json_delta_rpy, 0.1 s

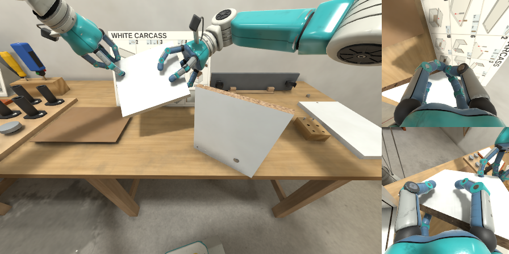R 517 -57 187, -28 84 -47, 94 15 -30, 51, tips 0 -33 123, 32 0 123, 0 32 123, -33 0 123. L 620 94 209, 51 -37 -78, 84 39 36, 38, tips 0 1 119, 8 0 121, 0 -50 122, -6 0 122. Base. Head -15 42. Camera 158 -22 322, 72 -19 -67, -26 -97 0

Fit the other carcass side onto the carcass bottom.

{"right": {"grip": 0.33, "thumb": {"thumb_x": 0.0, "thumb_y": 1.2, "thumb_z": 0.0}}, "left": {"grip": 0.19, "index": {"index_x": 0.0, "index_y": 0.0, "index_z": 1.0}}}
